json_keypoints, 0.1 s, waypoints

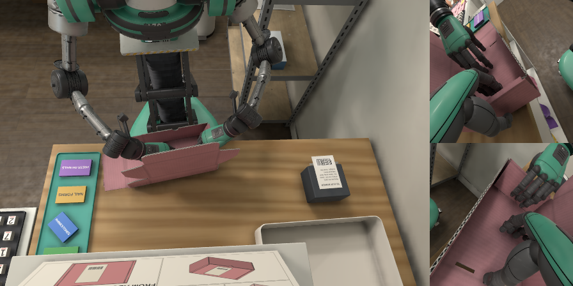R 441 -36 796, 1 1 -100, -6 100 1, 81, tips 16 0 124, 21 93 126, 4 100 125, -13 96 122, -27 94 107. L 415 142 811, 0 0 -100, -8 100 0, 31, tips 16 -28 123, 21 -74 126, 4 -74 126, -12 -94 122, -27 -81 109. Base. Camera 818 49 1696, -42 11 -90, 15 99 5
{"right": {"points": [439.9, -36.7, 916.4, 443.9, -86.2, 796.1, 437.6, 14.7, 796.8], "thumb": [15.6, 0.5, 124.5], "index": [20.8, 93.1, 125.7], "middle": [3.6, 100.0, 124.7], "ring": [-12.6, 96.3, 121.7], "little": [-27.1, 94.4, 107.2]}, "left": {"points": [415.1, 141.9, 930.9, 413.5, 167.3, 810.9, 417.4, 116.4, 810.9], "thumb": [15.6, -27.9, 123.4], "index": [21.0, -74.0, 125.5], "middle": [4.5, -74.0, 125.7], "ring": [-12.3, -94.0, 121.8], "little": [-27.4, -81.1, 109.1]}, "base": [0.0, 0.0, 0.000]}

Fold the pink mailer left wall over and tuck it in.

{"right": {"points": [440.6, -37.4, 905.5, 442.0, -81.4, 785.7, 437.3, 5.3, 785.3], "thumb": [15.6, 4.4, 125.4], "index": [20.8, 93.0, 126.6], "middle": [3.6, 96.0, 125.7], "ring": [-12.5, 96.1, 121.9], "little": [-27.3, 96.5, 106.1]}, "left": {"points": [415.7, 143.2, 932.5, 414.2, 164.3, 812.6, 417.5, 122.2, 812.5], "thumb": [15.6, -32.3, 122.3], "index": [21.0, -67.4, 124.5], "middle": [4.4, -69.5, 124.6], "ring": [-12.3, -93.0, 121.8], "little": [-27.4, -80.3, 109.1]}, "base": [0.0, -0.2, 0.000]}
